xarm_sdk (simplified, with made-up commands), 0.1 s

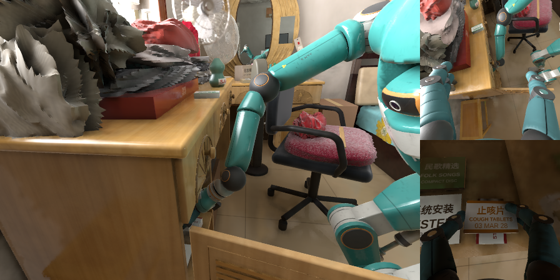R 641 -71 424, 70 -8 -71, -5 -100 7, 77, tips 0 -51 146, 12 34 146, -12 53 146. L 488 196 1006, 8 -76 -65, -94 16 -30, 126, tips 0 75 145, 12 -74 147, -12 -74 147. Camera 449 442 904, 17 -91 -37, -98 -17 -4
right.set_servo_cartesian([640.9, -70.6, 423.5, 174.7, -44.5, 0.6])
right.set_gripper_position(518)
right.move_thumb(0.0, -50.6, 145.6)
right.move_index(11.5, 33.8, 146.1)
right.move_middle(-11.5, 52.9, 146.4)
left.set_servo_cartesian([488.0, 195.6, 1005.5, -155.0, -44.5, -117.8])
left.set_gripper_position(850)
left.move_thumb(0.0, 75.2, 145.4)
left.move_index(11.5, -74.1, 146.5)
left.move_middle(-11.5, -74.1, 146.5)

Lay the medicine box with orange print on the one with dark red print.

right.set_servo_cartesian([640.9, -70.6, 419.5, 174.0, -44.3, 1.6])
right.set_gripper_position(417)
right.move_thumb(0.0, -41.0, 145.6)
right.move_index(11.5, 33.9, 146.6)
right.move_middle(-11.5, 39.5, 147.2)
left.set_servo_cartesian([487.9, 195.5, 1005.6, -155.0, -44.5, -117.8])
